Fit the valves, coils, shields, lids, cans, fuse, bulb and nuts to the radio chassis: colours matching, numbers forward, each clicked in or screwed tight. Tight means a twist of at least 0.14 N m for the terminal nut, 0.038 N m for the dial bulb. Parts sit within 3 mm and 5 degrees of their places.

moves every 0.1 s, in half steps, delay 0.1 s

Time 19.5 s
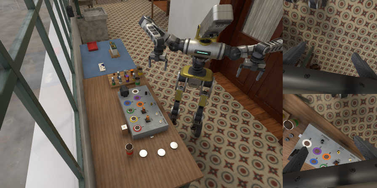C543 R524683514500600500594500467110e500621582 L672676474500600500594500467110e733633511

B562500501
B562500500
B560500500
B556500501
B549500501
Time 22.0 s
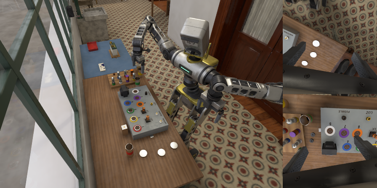C543 R489683521500600500556500417110e509621588 L583676400500600500556500417110e657632394

B510500449
L503500500 B508500458
B506500468
R501500499 B504500478
B502500489
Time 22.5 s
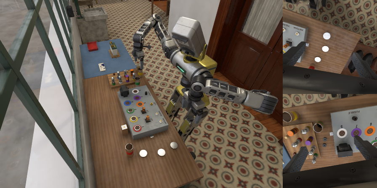C543 R489683536500600500540500408110e523621600 L561676400500600500540500408110e629633380

R500500497 L503500500
hold
hold
hold
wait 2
L499500499501498501500
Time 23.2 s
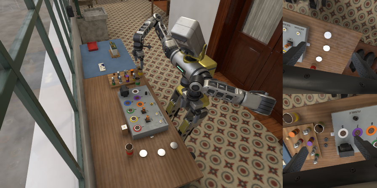C543 R489683536500600500540500408110e523621599 L561676400500600500540500408110e629633380

L494500495506494503500
L491500489510492504500
L488502487512488505500e504522493
L485502484515484508500e505524494
L482502481519482509500
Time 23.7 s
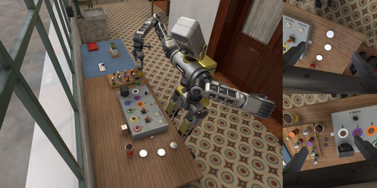C543 R489683536500600500540500408110e523621599 L559676398496600508547509412110e629637379

L477506477522480509500
L474510475524480506500
L470512473527478506500e489544485
L466518472529476507500e481554483
L460524470529478504500e476556482
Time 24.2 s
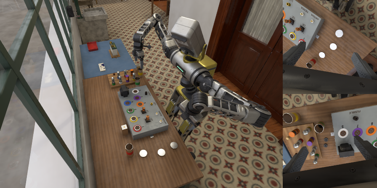C543 R489683536500600500540500408110e523621599 L551678391485594529562532428110e628648375

L455528473531478501500e468552482
L451534477531478498500e461554484
Re500500500 L446540479529480494500e452548484
L440544484526484491500e447538485
L431546490526484489500e434538487
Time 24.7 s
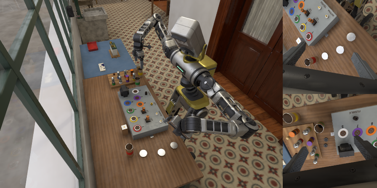C543 R489683536500600500540500408110e523621599 L538687384479583551575548454110e619663371

L432550495522486485500e429532490
L432550498516488482500e426520493
L431546503512490481500e425512497
L431544505506490478500e419502500
L435542504499490477500e419490503
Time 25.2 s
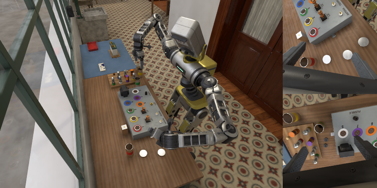C543 R489683536500600500540500408110e523621599 L519701384485576563587541471110e598670368

L439534499493490478500e421482507
L443528495487492478500e424476513
L447520490483490480500e426466514
L452512481479488481500e434462516
Re499502501 L457502473475486483500e440458522
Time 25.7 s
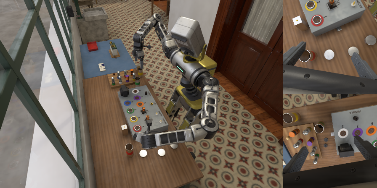C543 R489684536500600500540500408110e523621599 L503709382496584555596519477110e576664371

L460496464471484485500e446454524
L464492457469480486500e453456525
L467488449468476488500e460462526
L473484446467474492500e467464522
L476480446467474495500e473466521
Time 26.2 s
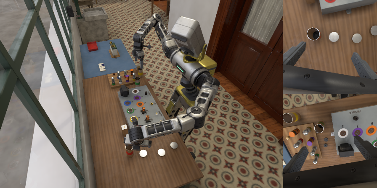C543 R489683536500600500540500408110e523621600 L493706370501596529600501493110e561653377

L479474449471476496500e477474523
L483472456474480499500e481474518
L488474462479484500500
L490476469482486500500
L495482479487490499500
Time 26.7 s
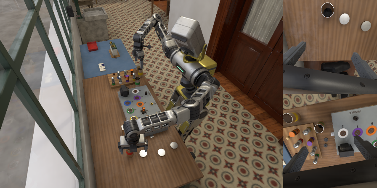C543 R489683536500600500540500408110e523621600 L488699358500600505599499513110e555645383

L497490489493494502500
L500496494497498500500
hold
hold
hold
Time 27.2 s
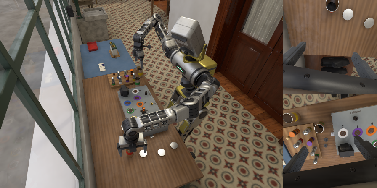C543 R489683536500600500540500408110e523621600 L487697355500600500598500517110e554644384

hold
R497498503500502500500
R493498507499504501500
R491496513499506501500e512502508
R488494516497508503500e515502508
R486494519499512504500e515506510 L500500500
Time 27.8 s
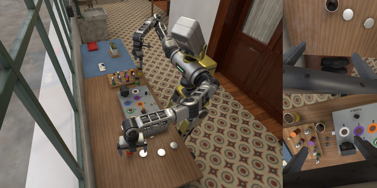C543 R487682538498600499536499407110e525622601 L487697355500600500598500517110e554644384

R484496524497514503500e515510513
R483494528497514503500e518512516
R482494532496514504500e519516517
R481494534496516504500e521518519
R481496537495518503500e521520519
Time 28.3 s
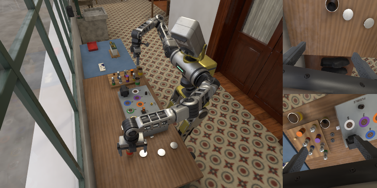C543 R483681546494600496522497403110e530626606 L487697355500600500598500517110e554644384

R481498539495520503500e521524519
R481500542495520503500e520528520
R482504541493520502500e518530519
R482508541493520499500e514534518
R484510539493518499500e512536516
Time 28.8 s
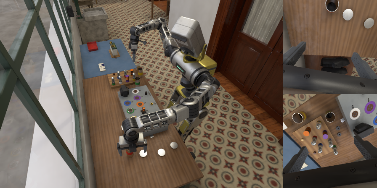C543 R477682558492599490503490401110e535634611 L487697355500600500598500517110e554644384

R484512536493518499500e509540516
R485516535493518499500e506540514
R485520532494516497500e502544513
R483522528493514496500e499542510
R483524522493514496500e496540507
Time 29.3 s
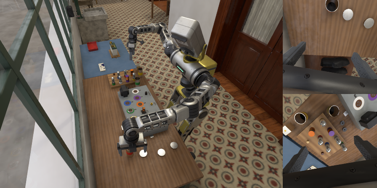C543 R473686567492598484487483402110e536646615 L487697355500600500598500517110e554644384

R483526519496512496500e490540505
R484526515497510495500e483538501
R484526512497508495500e480534498
R482524508498506496500e480532498
R481522507500506494500e477524496
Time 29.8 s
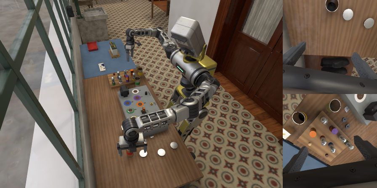C543 R468693571495598480477480405110e532656615 L487697355500600500598500517110e554644384

R482520505503506494500e477518496
R482518502504504496500e477518496
R480514504504504496500e477516493 Le499494501
R480512504505504497500e478508494
R480508504507504498500e480502493
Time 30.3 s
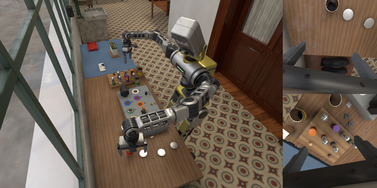C543 R463698572498599484472484405110e526660613 L487697355500600500598500517110e553643384

R483508507507504498500e480504493
R483504507507502498500e483502492
R483500507507502498500
R486500506508504500500
R488498508508504500500
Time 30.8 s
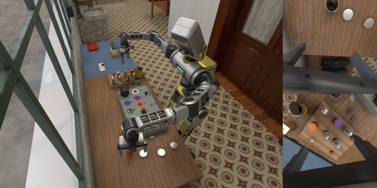C543 R458699574500600491469491405110e521660611 L487697355500600500598500517110e553644384

R486496509508502500500
R488496511508502500500
R492496509506502500500e493492496
R493496507506502500500e493490496
R493496507506502500500e494496495
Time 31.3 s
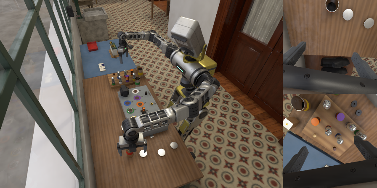C543 R455698576500600497467497406110e518659610 L487697355500600500598500517110e553643384

R495498506504502501500e494502497
R497498503e497500500
R499498501e497498500
Re497500500
R500500500e497500500
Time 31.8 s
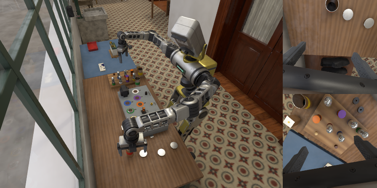C543 R454697577500600500466500406110e517659609 L487697355500600500598500517110e554643384

Re497500500
Re497500500
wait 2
R500522500501502499460 L499508501500480500460
R500548500501502499460 L499516501500460500460
R501566501500500500460 L500518500500452500476
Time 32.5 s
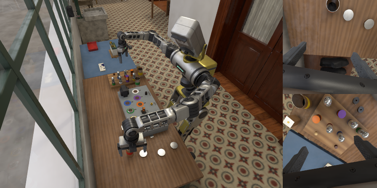C543 R454699577500600500466500406105e517659609 L487698356500600500597500523092e553643384

R501570501500500500478 L500514500500452500500
R501562501 L501512501500452500500
R500548500 L500514500500454500500
R500534500 L500518500500458500500
R500524500 L500520500500464500500
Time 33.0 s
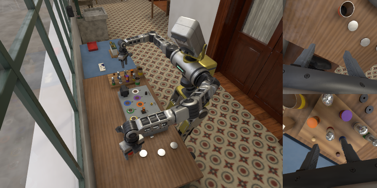C543 R455717577501600500465501406052e518660610 L487703356500600500574500567068e554645383

R500514500 L500522500500478500500
L500522500
L500514500
hold
L500500500
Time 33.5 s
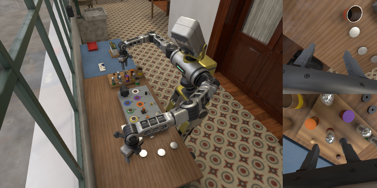C543 R455719577501600500465501406052e518660610 L487708356500600500565500576068e554647383

hold
R500502500
R499514499
R500528500
R500542500
R499552501
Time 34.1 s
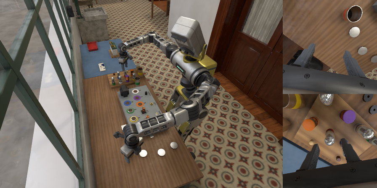C543 R455724577501600500465501406052e518661610 L487708356500600500565500576068e554647383

R499552501
R500542500
R501526499
R500512500
hold
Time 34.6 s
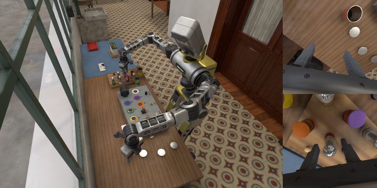C543 R454735577501600500465501406052e516662609 L487708356500600500565500576068e554647383

hold
R500500500499500501460
R500500500499500501460
R500500500500500500466
hold
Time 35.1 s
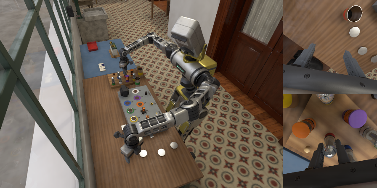C543 R454735577500600500465500406027e517662609 L487708356500600500565500576068e554647383

hold
hold
R500482500
R500460497500502500500
R502434491500508500500
R503414484500514500500
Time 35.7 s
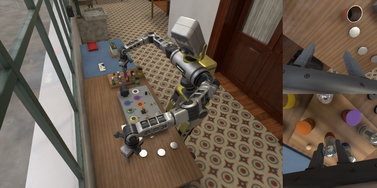C543 R455726576500600500463500407027e518661610 L487708356500600500565500576068e554647383

R508408467500518500500
R511412448501520499500
R513426428501522499500
R516440415500524500500
R519454407500526500500e457490473 Le500500500
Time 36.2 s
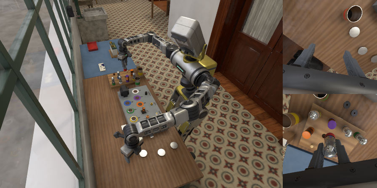C543 R457706563500600501447500415027e514660608 L487708356500600500565500576068e554647383

R521466401499526499500
R521476398499528499500
R521484398500530500500
R521490395500530500500
R522496394499530501500
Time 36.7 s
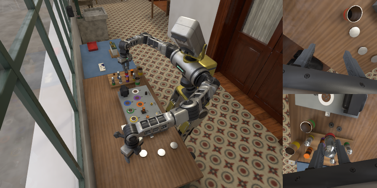C543 R463698535500600501427501432027e501658597 L487708356500600500565500576068e554647383

R521500395499532501500e448488432
R521502395499532499500
R521506395499532499500
R521510395500532500500
R522510397499532501500
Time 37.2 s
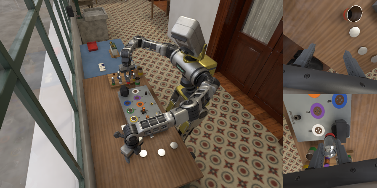C543 R470699503500600501409501459027e484656572 L487708356500600500565500576068e554647383

R522510397499532501500
R522512397500532500500e478492405
R521512395500532500500
R521510395499532501500
R521510398499530501500
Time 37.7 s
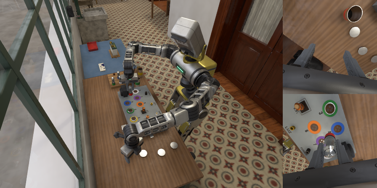C543 R476702477500600501401500486027e479655551 L487708356500600500565500576068e554648383

R521512398497528500500
R521514395497528500500
R521516395500526500500
R522516397500526500500
R521520398499524501500
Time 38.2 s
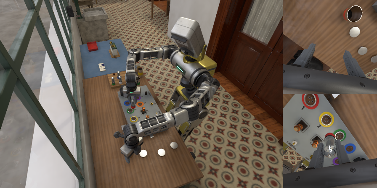C543 R482706448501600501401501513027e482656522 L487708356500600500565500576068e554647383

R520524400499522501500
R519528410499518501500
R515532423499516501500
R510534447499512501500
R504534469500508500500
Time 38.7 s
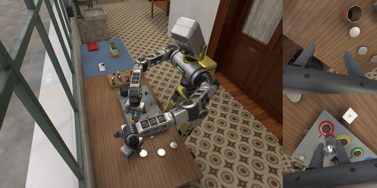C543 R488714423500600501405500532027e498660494 L487708356500600500565500576068e554647383

R499530486
R501526496
R500514500
R500504500
hold
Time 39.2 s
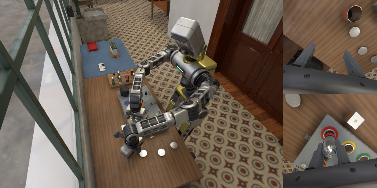C543 R488720421500600501406500534027e500663491 L487708356500600500565500576068e554647383

hold
R501500501
R504502504
R503512503
R501524501
R500524500
R500520500
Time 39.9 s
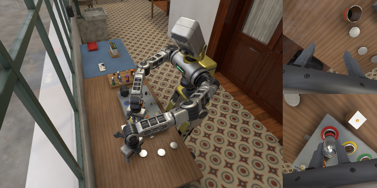C543 R489723421500600501406500534027e500665492 L487708356500600500565500576068e554647383

R500518500
R500520500
R500524500500500500500
R500528500
R499534501
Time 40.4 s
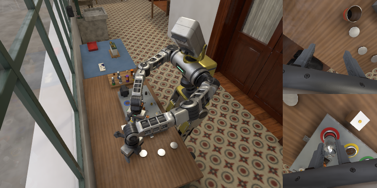C543 R489725421500600500406500534027e500666492 L488707356500600500565500576068e554647383

R499532501
R500534500
hold
hold
R500520500
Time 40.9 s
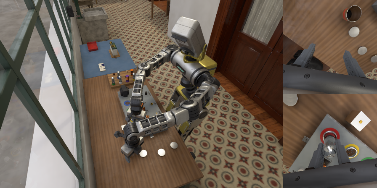C543 R489726421500600500406500534027e500666492 L488707356500600500565500576068e554647383

R500508500
R500502500
R500496500
hold
hold
hold
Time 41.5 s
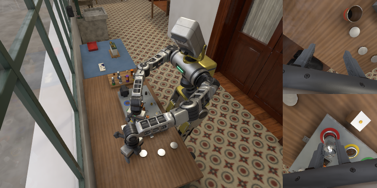C543 R489726421500600500406500534027e500666492 L487707356500600500565500576068e554647383

hold
hold
R500498500500500500525
hold
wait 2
R500488500
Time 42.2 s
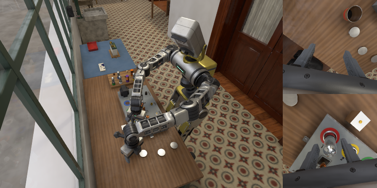C543 R489726421500600500406500534052e500666492 L487708356500600500565500576068e554647383

R500466500
R499444510
R497428527
R494432551
R493454580
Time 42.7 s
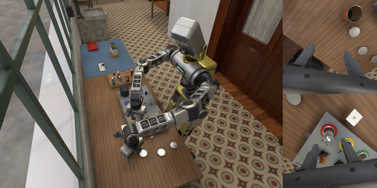C543 R488712425500600500406500534052e494658499 L487708356500600500565500576068e554647383

R493476598
R492488605
R493494607
R493496607
R490498607
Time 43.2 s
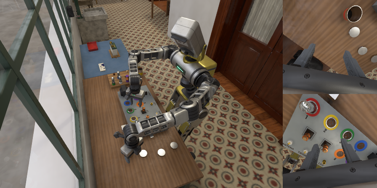C543 R486707452499600500406500534052e481656527 L487708356500600500565500576068e554647383

R490502607
R493504607
R493502607
R490502607
R490504607
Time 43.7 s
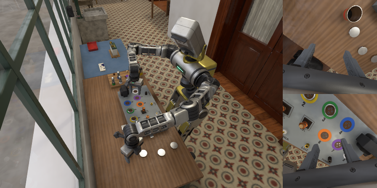C543 R484706479500600500406500534052e479657551 L487708356500600500565500576068e554647383

R492502605501502499500
R492500605
R492502605
R492502605
R492502605e563498591
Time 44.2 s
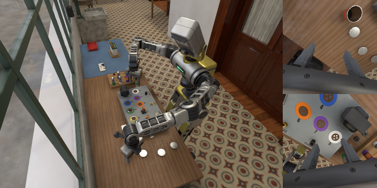C543 R481707508500600500406500535052e488659580 L487708356500600500565500576068e554647383

R492502605
R492502605
R492504605
R490508604
R492512602
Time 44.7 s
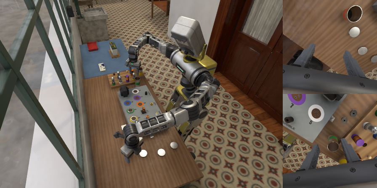C543 R479708541500600500406500534052e513659607 L487708356500600500565500576068e554647383

R493516598
R494522585
R495530565
R497534540
R497534519
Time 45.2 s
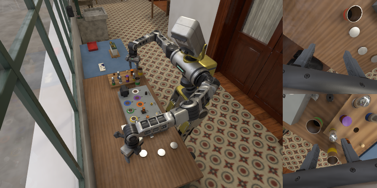C543 R477713562500600500406500534052e527659614 L487708356500600500565500576068e554647383

R497530506
R501520501
hold
hold
hold
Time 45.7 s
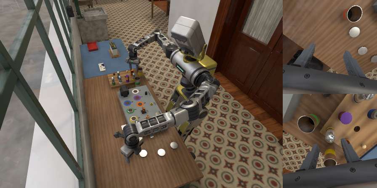C543 R477719565500600500406500534052e529659614 L487708356500600500565500576068e554647383

R499514499
R497530497
R497544497
R497552500
R500550500
